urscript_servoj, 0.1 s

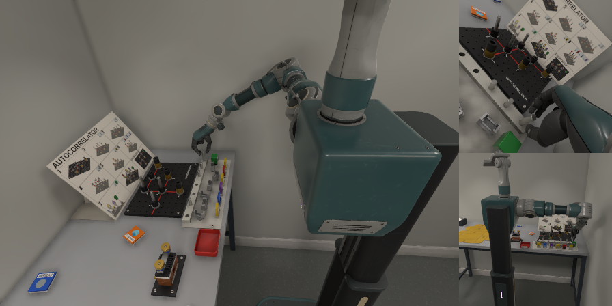R joints 46 91 -76 87 119 -26 -40, 444 -515 74, 0 -1 -100, 97 26 0, 19, tips 15 29 124, 24 63 125, 6 63 125, -10 40 66, -22 39 59. Torso joints 801. Base. Camera 207 386 698, 10 -81 -57, -99 -9 -5
servoj([0.7981, 1.5944, -1.3312, 1.5177, 2.0745, -0.4597, -0.7003])
rq_move(205)
set_thumb([0.015, 0.029, 0.124])
set_index([0.024, 0.063, 0.125])
set_middle([0.006, 0.063, 0.125])
set_ring([-0.010, 0.040, 0.066])
set_little([-0.022, 0.039, 0.059])
set_torso([0.801])
set_base([0.000, 0.000, 0.0000])

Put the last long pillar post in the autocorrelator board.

servoj([0.7942, 1.5904, -1.3353, 1.5147, 2.0803, -0.4524, -0.7068])
rq_move(223)
set_thumb([0.015, 0.032, 0.124])
set_index([0.024, 0.058, 0.125])
set_middle([0.006, 0.058, 0.125])
set_little([-0.021, 0.039, 0.059])
